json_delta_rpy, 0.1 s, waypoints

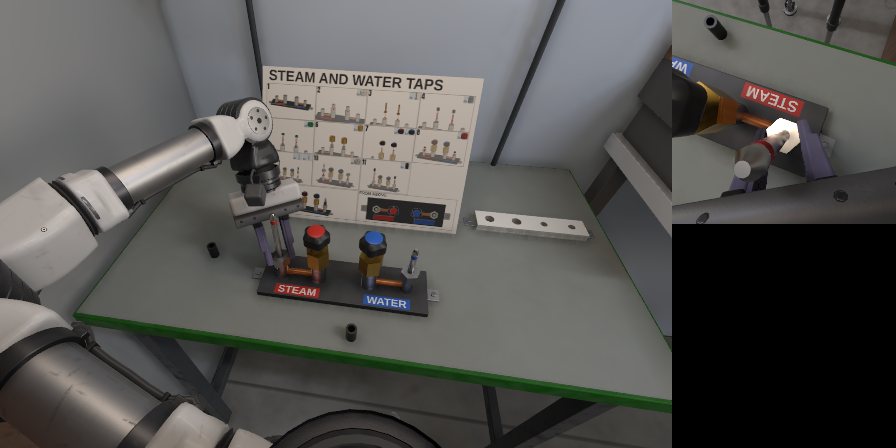R 594 163 65, -37 -23 -90, -53 85 0, 28. Base. Head 8 46. Camera 250 12 514, 69 10 -72, 15 -99 0

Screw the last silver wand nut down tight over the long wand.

{"arm": {"position": {"x": 0.2, "y": -0.3, "z": -0.9}, "rotation": {"roll": 0.0, "pitch": -0.1, "yaw": 0.3}, "grip": 0.35}, "base": {"forward": 0.0, "left": 0.1, "turn_left": 0.0}, "head": {"pan": -0.2, "tilt": 0.0}}
